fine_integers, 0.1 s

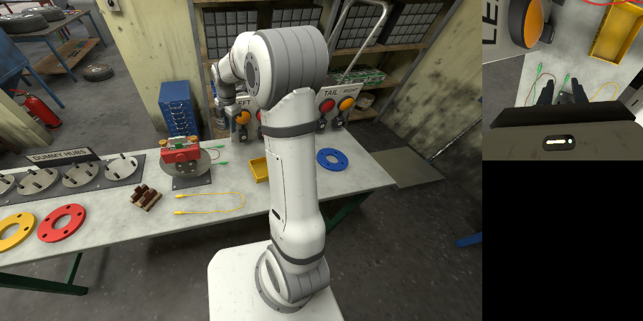R 594 75 186, 2 -4 -100, -88 -48 1, 35. Base. Head -10 49. Camera 0 136 654, 65 -12 -75, -18 -98 0
59405,7468,18569,26798,-15865,549,3469,0,0,0,-1814,8537

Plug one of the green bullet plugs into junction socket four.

62439,10199,14752,24015,-18437,2178,3469,-1,0,3,-1814,8537
